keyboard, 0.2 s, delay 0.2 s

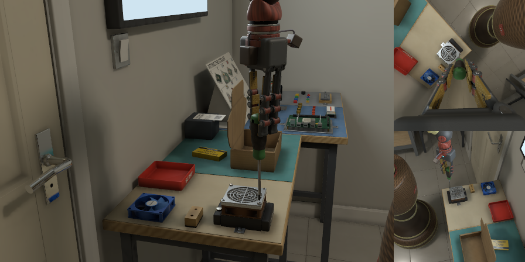R 128 248 821, -1 100 1, 52 1 -86, 31. Camera 506, -1 30 95, 100 3 0

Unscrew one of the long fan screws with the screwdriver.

> f1 w1 e24 x11
